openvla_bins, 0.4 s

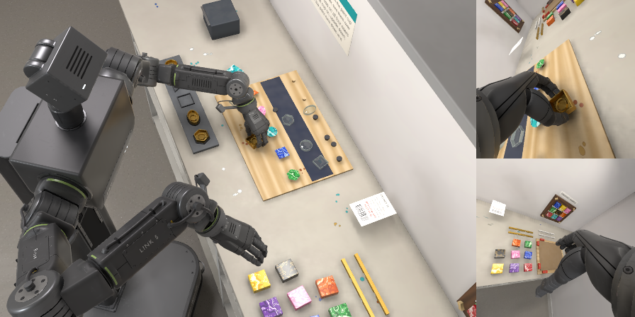R 2 181 1159, 1 52 85, 97 20 -14, 81, tips 13 -10 103, 18 89 104, 3 90 105, -11 90 102, -24 88 86. L 54 -63 1806, 2 53 85, -64 -65 42, 38, tips 13 -14 104, 20 -65 105, 5 -64 105, -8 -34 54, -18 -33 49. Base. Camera 1531, -2 -52 -85

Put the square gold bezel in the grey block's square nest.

128 128 128 128 128 128 255 128 128 128 128 128 128 128 128 128 128 128 128 128 128 128 125 118 115 128 127 127 73 128 127 128 128 129 128 128 129 128 128 128 126 128 128 126 128 128 128
